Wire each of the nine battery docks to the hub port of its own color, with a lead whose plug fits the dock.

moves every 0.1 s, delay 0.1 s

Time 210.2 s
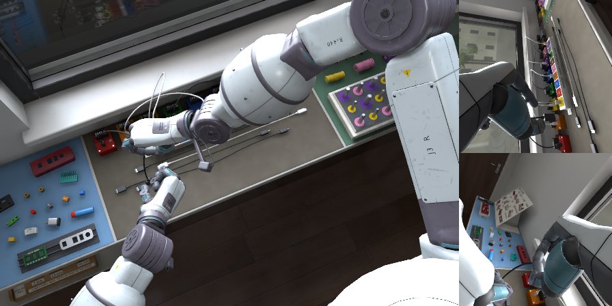C568 R451752355467594503406467508000t524549634i528565636m509556579e566624356 L455773339448566554432506427014t522466653i523418655m509446593e408747194

L491504508500500499500
L490505509t500496500i500504500
L492505507t500496500i500504500
L496503504t500496500
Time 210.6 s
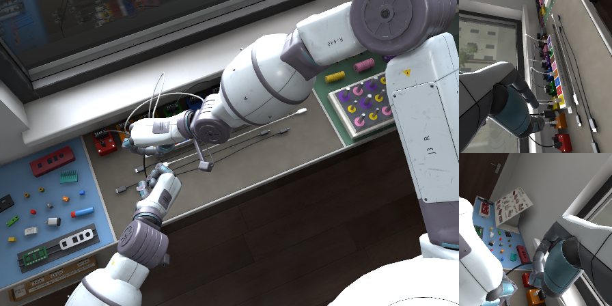C568 R451752355467594504406467508000t524549634i528565636m509556579e566624356 L452774341449567554432507427007t522462653i524422655m509446593e407747195

Lt500496500i501504500
L500500501t500496500i501504500
L499500501t499496500i500504500
Lt499496500i500504500
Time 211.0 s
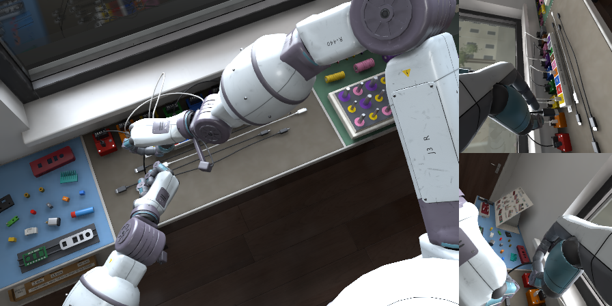C568 R451752355467594503406467508000t524549634i528565636m509556579e566624356 L451775343449567554432507427001t522457653i524426655m509446593e407747196

Lt500496500i500504500
Lt500496500i500504500
Lt500495500i500504500
Lt500495500i501504500
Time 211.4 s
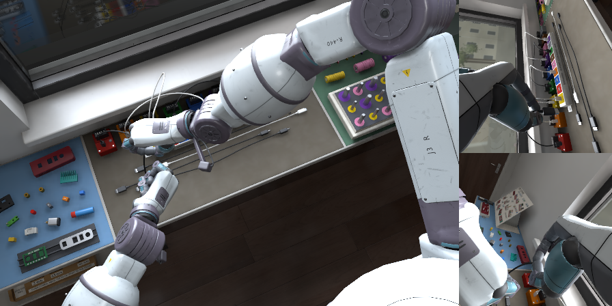C568 R451752355467594503406467508000t524549634i528565636m509556579e566624356 L451775343449567554432507427000t521452653i524431655m509446593e407747196

Lt500498499i500502499
Lt500494498i501506498m500500498
Lm500500496
Li501506499
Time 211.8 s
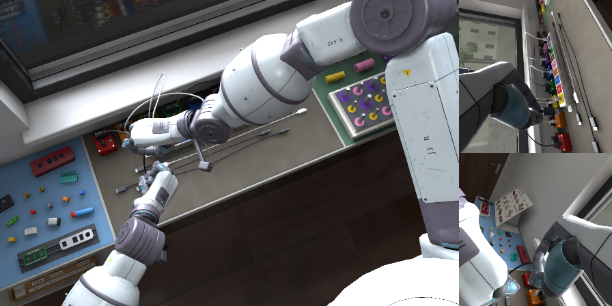C568 R451752355467594503406467508000t524549634i528565636m509556579e566624356 L451775343449567554432507427000t521451654i524431655m509446592e407747196

Lm500500497
Lt500497499i500503499m500500499
Lt500503499i500497499m500500502
Lt500507500i499493500m500500504
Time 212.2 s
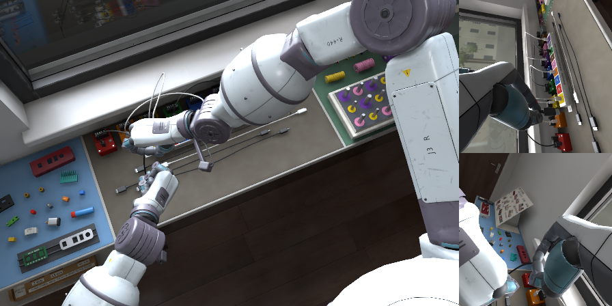C568 R451752355467594503406467508000t524549634i528565636m509556579e566624356 L451775343449567554432507427000t521451654i525432655m509446588e407747196

Lt500508500i499493500m500500504
hold
Lt500502500
hold
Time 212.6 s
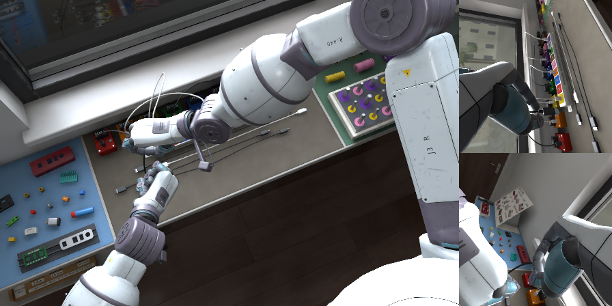C568 R451752355467594503406467508000t524549634i528565636m509556579e566624356 L451775343449567554432507427003t521459653i524425655m509446593e407747196

hold
L501500499
L502500498
hold
hold
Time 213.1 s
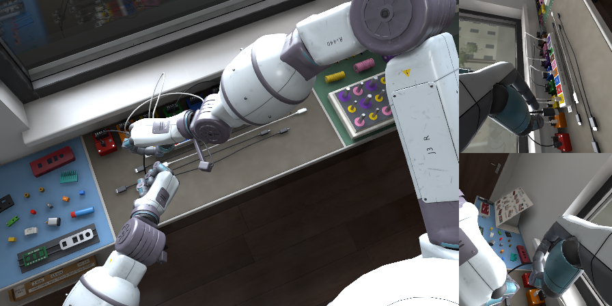C568 R451752355467594503406467508000t524549634i528565636m509556579e566624356 L451775342449567554432507427003t521459653i524424655m509446593e407747196

hold
Lt500496500i500504500
Lt500494500i501506500
Lt500494500i501506500
Lt500495500i501506500
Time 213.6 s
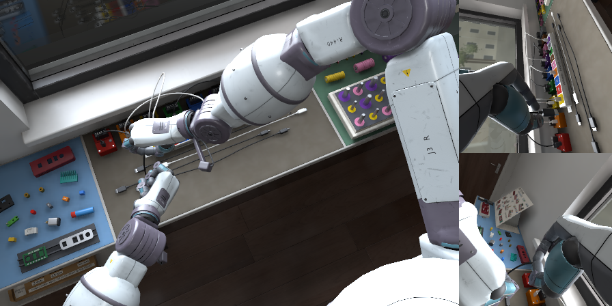C568 R451752355467594503406467508000t524549634i528565636m509556579e566624356 L451775342449567554432507427000t521456653i524427655m509446593e407747196

Lt500495500i501506500
Lt500499500i500503500
Lt501494498i501507498m500500499
Lt500492498i501508498m500500496
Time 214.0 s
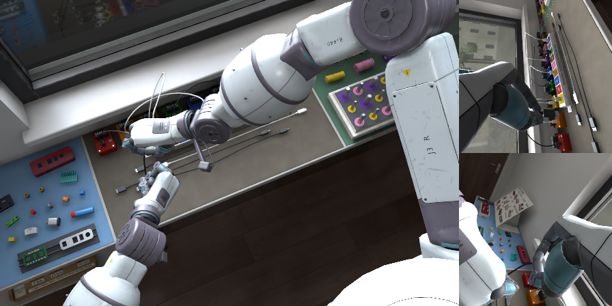C568 R451752355467594503406467508000t524549634i528565636m509556579e566624356 L451775342449567554432507427000t521453654i525432656m509446593e407747196

hold
Lt500492498m500500496
Li501508498m500500496
Lt500491498m500500496
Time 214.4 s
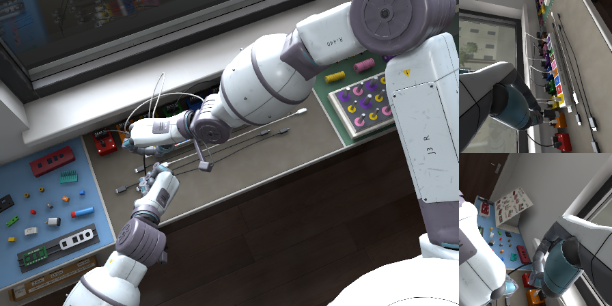C568 R451752355467594503406467508000t524549634i528565636m509556579e566624356 L451775342449567554432507427000t521453654i525433656m509446589e407747196

Li501508498m500500497
R501503503500499501500 L501502503501501499500t500490497m500500498
R503508511499496502500e527529523 L504504511501505499500t500490497i501509497m500499498
R506513519499494502500e545549534 L507506518501508499500
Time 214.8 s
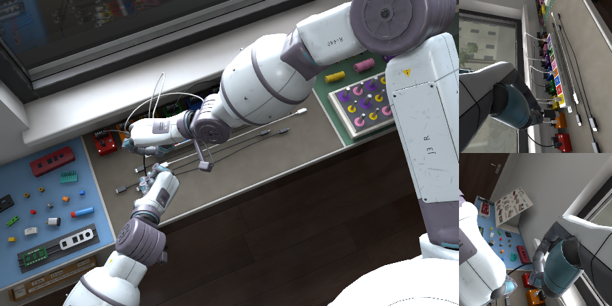C568 R451753355466594503406466508000t524549634i528565636m509556579e567625356 L451775343449567554432508427000t521452654i525433656m509446584e407747196

R509514525499493502500 L509505522501510499500
R509513526499492503500 L510506522501510498500i502510497m500500499
R509514524499493503500 L508507519500510498500t501490497i502511497
R508512521500495502500 L507505516501509499500m500500498
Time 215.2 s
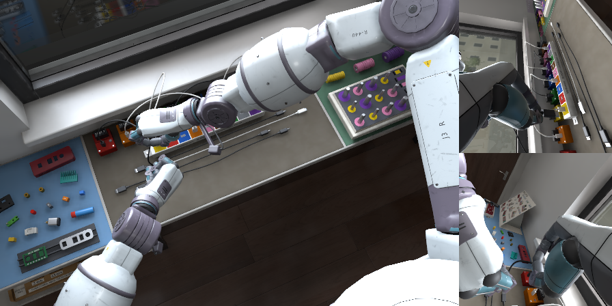C568 R453758363464593499407464498000t524549634i528565636m509556579e586648370 L455778351458567561423510437000t521452654i525432656m509445583e405745202

R506508518500495502500 L505502515501507499500t501489497i502512497m500500498
R505509515500495502500 L505505513501507499500m500500498
R507512517500496502500 L505505513500507499500m500500498
R506510519500495503500 L506504516501508499500
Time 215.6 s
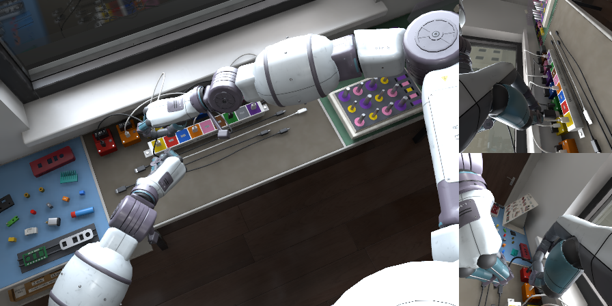C568 R456763371462593496408462491000t524549634i528565636m509556579e605680375 L458780358466567566416511446000t522453654i525434656m509445581e403743209

R507514524499494503500 L507507521501509498500
R508518528499493502500 L508509525501511498500
R503518535499491503500 L504509532501510498500
R497520540499490503500e479545489 L498513537500507499500
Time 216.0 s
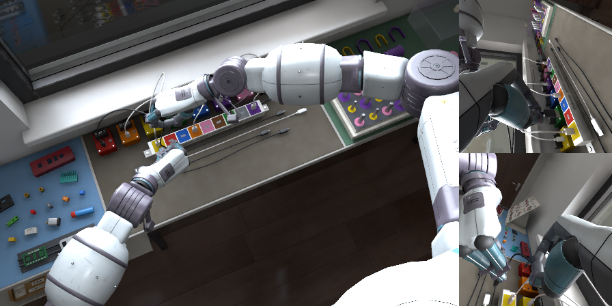C568 R459768381460591492410459483000t524549634i528565636m509556579e612706371 L462783367477566571410514458000t522453654i525434656m509445579e400738218

R493523537499490503500e469534491 L496519535
R490519532500491503500e464522493 L495521530
R492514521501493502500 L495521519
R494511510501494502500 L497521509
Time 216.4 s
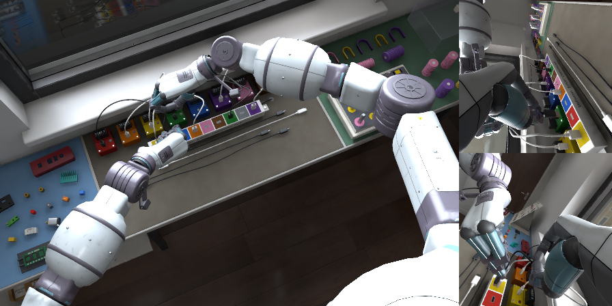C568 R457776396458589484416455471000t524549634i528565636m509556579e600722367 L461791382482567572408514464000t522453654i525434656m509445579e401736233

R497507503 L499514502
R499503501500499500500 L500506500
hold
hold
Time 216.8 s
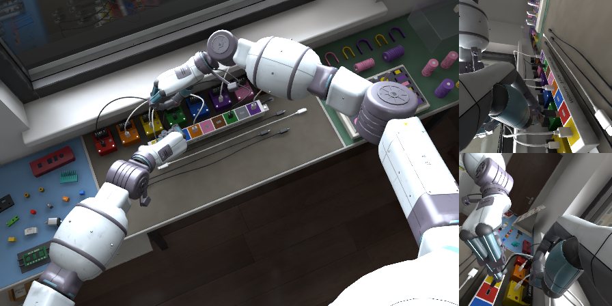C568 R456779399457588482419453466000t524549634i528565636m509556579e594725365 L460796384482566572408515464000t522453654i525434656m509445579e402738236

hold
hold
hold
R499499501
hold
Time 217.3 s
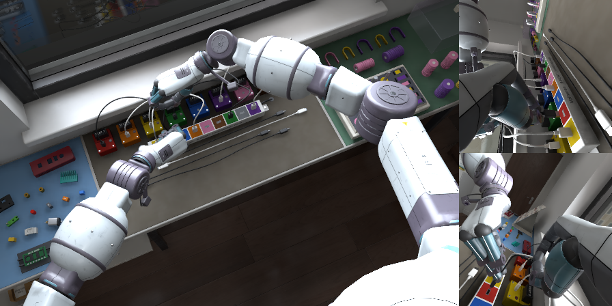C568 R456779399457588482418453466000t524549634i528565636m509556579e594725365 L460797384482567572408514464000t522453654i525434656m509445579e402738236

hold
hold
L500501500501502499500
R501502500 L500502500501503498500
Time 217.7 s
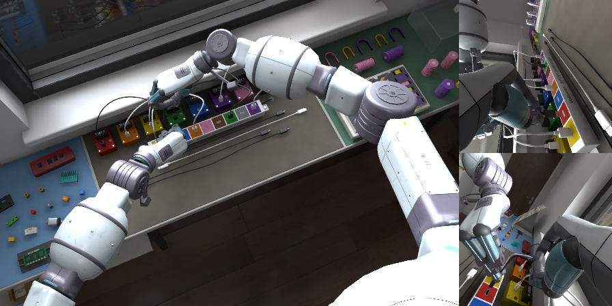C568 R456779399457588482418453466000t524549634i528565636m509556579e593725365 L460797384482567572408514464000t522453654i525434656m509445579e402738236

L499502501501503498500
R500503500 L499503501500502498500
R499503500 L499502501500502498500
L499502500501503498500e497492504
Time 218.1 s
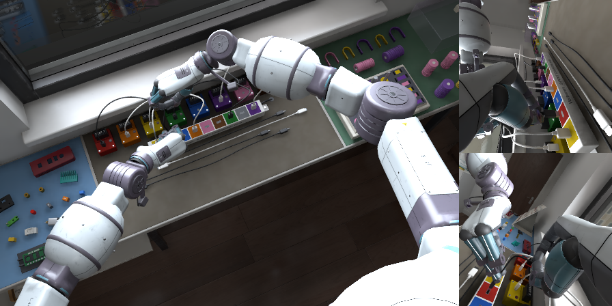C568 R456780399457588482418453466000t524549634i528565636m509556579e593725365 L460798384486566574407517467000t522453654i525434656m509445579e400733238

R500502500 L499502500501503498500
R501502500 L499502501
R501505499 L501504500500501499500
R500505500 L500504500
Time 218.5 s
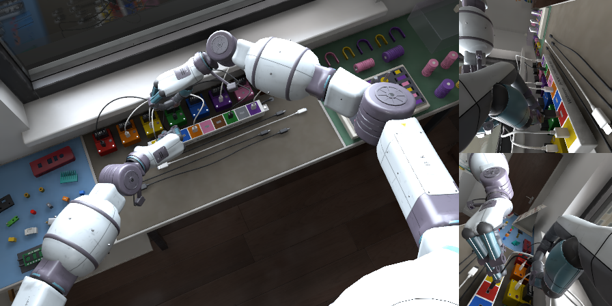C568 R456781399457588482418453466000t524549634i528565636m509556579e593726365 L460799384491566575407520471000t522453654i525434656m509445579e400732238

R500506500 L500506500
R500506500 L499506500e502503500
R500505500 L498508499e502504499
R499503500 L497510499e503506498
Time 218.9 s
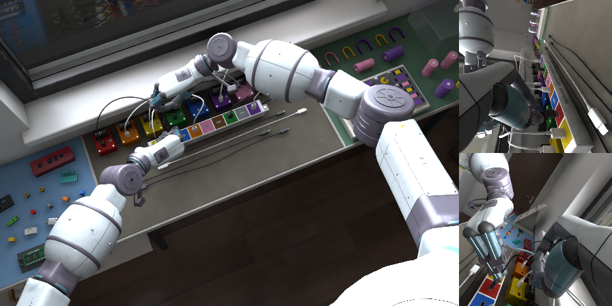C568 R456783399457588482418453466000t524549634i528565636m509556579e592727364 L460801384491566575406521471000t522453654i525434656m509445579e401735238

L498512499
L498513499
L498513499
L497514499
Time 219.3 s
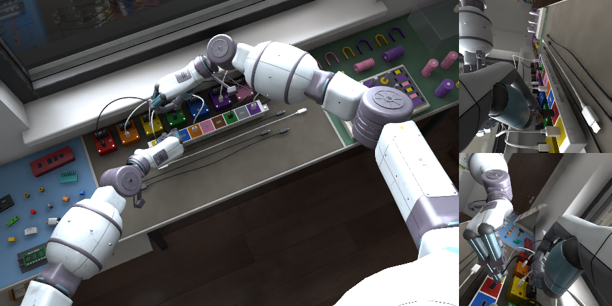C568 R456784399457588482418453466000t524549634i528565636m509556579e592727364 L459803384491565575406521471000t520452654i525433656m509445579e402737237

L497513499
hold
hold
hold
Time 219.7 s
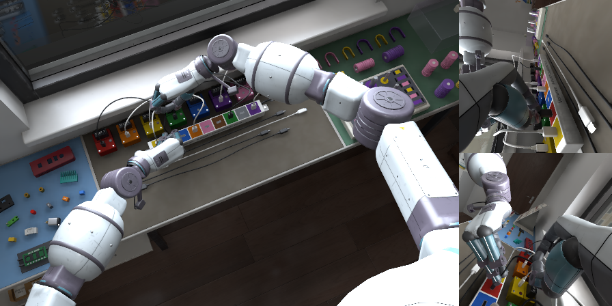C568 R456784399457588482418453466000t524549634i528565636m509556579e592727364 L459804384491565576407521471000t517450653i525431656m509445579e403739236

hold
hold
R499500503
R498500504
hold
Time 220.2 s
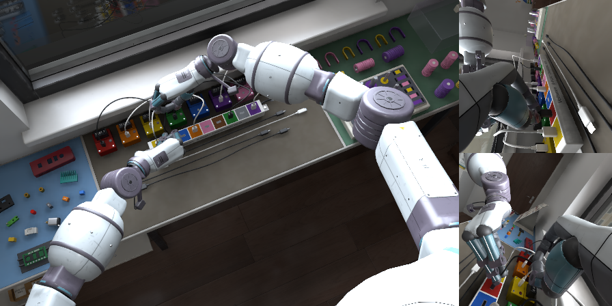C568 R456784399457588482418453466000t524549634i528565636m509556579e592727364 L459804384492565576407521471000t516450653i525431656m509445579e403739236

hold
hold
hold
Rt502511495i502490495 L499505501i502513496
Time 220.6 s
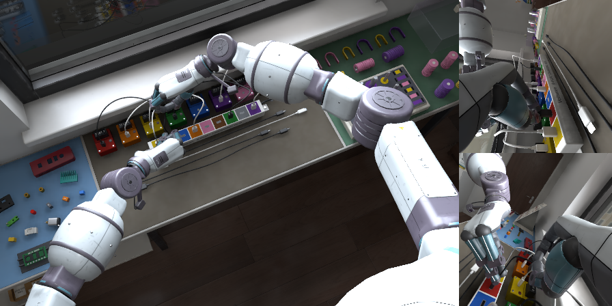C568 R456784399457588482418453466000t524549634i528565636m509556579e591727364 L459804384492565576407521471000t516450653i525431656m509445579e403739236

Rt500501504i499501505m500499504 L500500501t505497499i501507498m500500503
Rt499480515i495523516m500500507 L500500501t505506500i499496500m500501509
Rt500464518i493540518m500499512 L500500501t505510500i498488501m500502510
Rt500464513m500499510 L499499500t505510500i498484501m500501509
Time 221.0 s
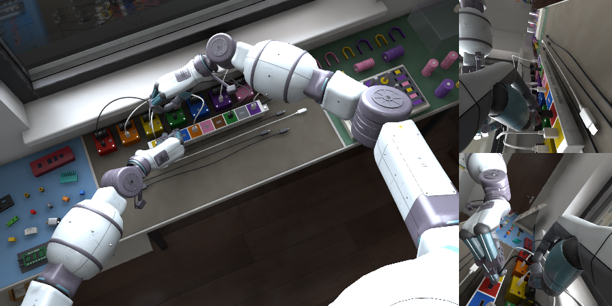C568 R455784400457588482418453466006t524540644i525577648m509555584e591727364 L460803384491566575407521471000t519454653i525432656m509446585e402737237

Rt499478505i498520503 L499497499t502509499i498483499m499499506
R500499500501500497500i500506500m499500503 L501493492t500503500i499492499
R500498500503500493500t498497500 L502488484i500502498e488480492
R500496500504500492500 L503484479e483470491
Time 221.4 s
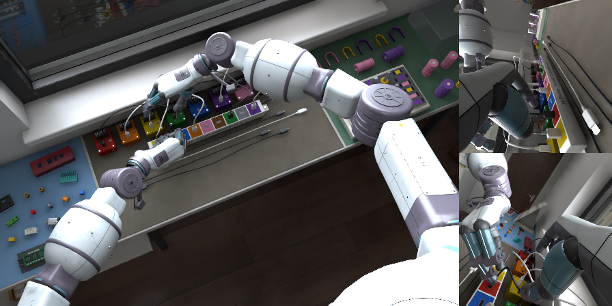C568 R455783400460590483417456465049t523511653i521606655m508554592e591726365 L460801382491566575406520471011t522463653i523416656m508445593e401735236

R500497499503500493500 L505483476499499500500i501505499e484470490
R500499499502500493500 L507485474499498500500e491488481
R500497500502500494500 L508485475499498501500i500501500e499507472
R500498499502500494500 L508487475499497501500e503514470
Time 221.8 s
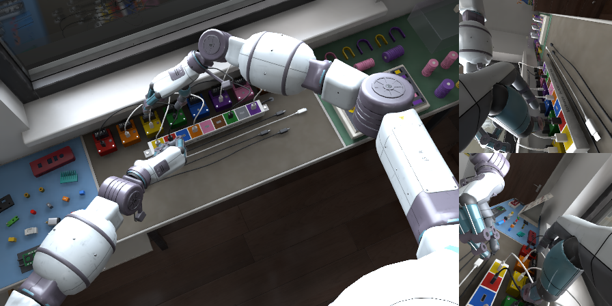C568 R456782400469594487413467464050t522510653i521606655m508554593e590719367 L462793372489566575407520469008t522462653i524422655m508445593e395725230

R500498499503500494500 L506486476500496501500e502510472
R499497499503500493500 L506484471500495502500e501506468
R499497500503500492500 L505482463500494502500e501504462
R499495500504500491500 L497480458500491502500e500498456
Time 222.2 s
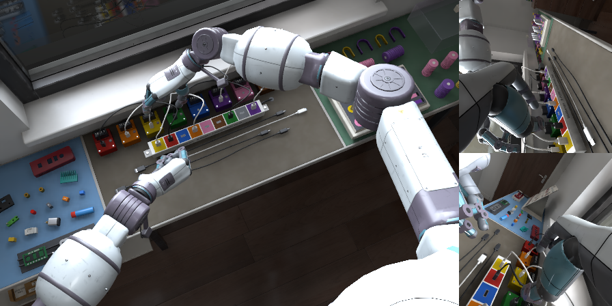C568 R456781400479597491410477463050t522510653i521606655m508554593e589713369 L464786360483566573409517463008t522462654i523422655m508445593e395729217

R500496499504500490500 L488483456500488501500e498489455
R500493499504500491500 L479486458500486501500e497482456
R500490500503499492500 L472491461500486500500e500482456
R501485500502499494500e494478503 L468494464500485500500e502483457
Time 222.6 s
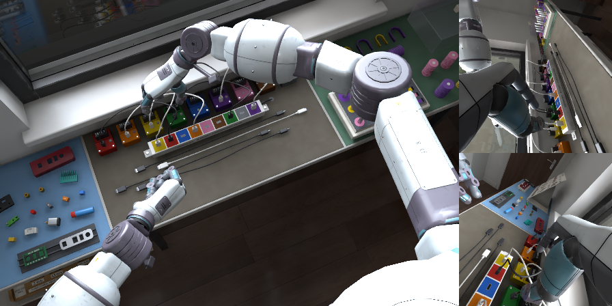C568 R457778401492600497408491462050t522510653i521606655m508554593e584704371 L457779341469566569416516447008t522462654i523422655m508445593e395725198

R502478501e501479504 L465496466500485500500
R503474501 L465496467500485500500
R503473501 L466496467500485501500
R504469501 L472496472500487501500
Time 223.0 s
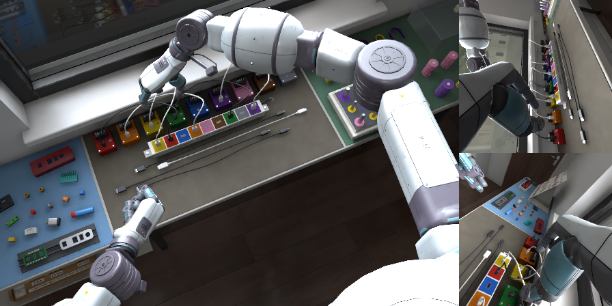C568 R458768401495600499408495461050t522510653i521606655m508554593e584696372 L442776326455566560430516431008t522462654i523422655m508445593e395715181

R505465500e509479503 L478497480500490500500e500481484
R506459498e511474503 L487499489500494500500
R507453495e512472503 L494501495
R507457495e512476502
